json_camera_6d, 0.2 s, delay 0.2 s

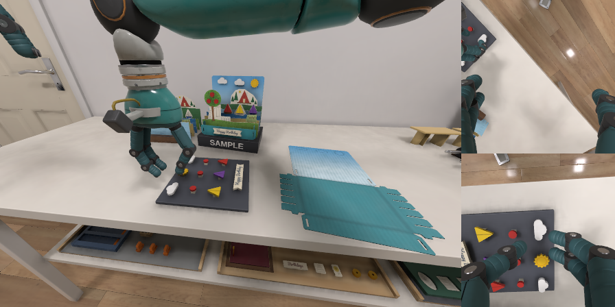R -123 27 306, 1 86 50, -99 -5 11, 25, tips 0 -22 145, 12 20 147, -12 20 147. L -298 -105 137, 0 87 50, -77 32 -55, 126, tips 0 75 145, 12 -74 147, -12 -74 147. Base. Head -15 30. Camera 249, 0 -87 -50
{"right": {"position": [-0.123, 0.027, 0.306], "rotation": [-0.120, 0.499, -0.858, -0.993, -0.052, 0.109], "gripper": 0.025, "thumb": [0.000, -0.022, 0.145], "index": [0.012, 0.020, 0.147], "middle": [-0.012, 0.020, 0.147]}, "left": {"position": [-0.298, -0.105, 0.137], "rotation": [0.640, 0.382, -0.667, -0.769, 0.319, -0.554], "gripper": 0.126, "thumb": [0.000, 0.075, 0.145], "index": [0.012, -0.074, 0.147], "middle": [-0.012, -0.074, 0.147]}, "base": [0.000, 0.000, 0.000], "head": [-0.258, 0.522]}

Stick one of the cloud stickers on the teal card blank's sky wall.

{"right": {"position": [-0.125, 0.066, 0.326], "rotation": [-0.120, 0.500, -0.858, -0.993, -0.053, 0.108], "gripper": 0.026, "thumb": [0.000, -0.022, 0.146], "index": [0.012, 0.021, 0.147], "middle": [-0.012, 0.021, 0.147]}, "left": {"position": [-0.298, -0.105, 0.137], "rotation": [0.640, 0.382, -0.667, -0.769, 0.319, -0.554], "gripper": 0.126, "thumb": [0.000, 0.075, 0.145], "index": [0.012, -0.074, 0.147], "middle": [-0.012, -0.074, 0.147]}, "base": [0.000, 0.000, 0.000], "head": [-0.258, 0.522]}
